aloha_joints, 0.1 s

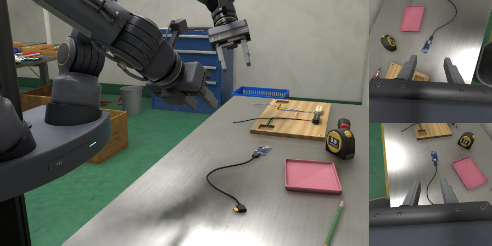R joints 0 30 7 101 42 38 70, 520 -32 972, 25 74 -62, 97 -21 14, 40. L joints -23 25 -57 94 50 67 48, 512 271 1005, 37 -55 -75, -93 -26 -27, 54. Torso joints 463. Camera 782 -786 1179, -35 89 -30, 93 37 -1
[-0.404, 0.434, -0.991, 1.640, 0.869, 1.170, 0.843, 0.49, 0.002, 0.520, 0.121, 1.763, 0.728, 0.661, 1.219, 0.36, 0.463]

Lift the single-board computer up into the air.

[-0.346, 0.628, -0.921, 1.480, 0.859, 1.233, 0.864, 0.42, -0.141, 0.627, 0.038, 1.628, 0.617, 0.680, 1.405, 0.28, 0.463]
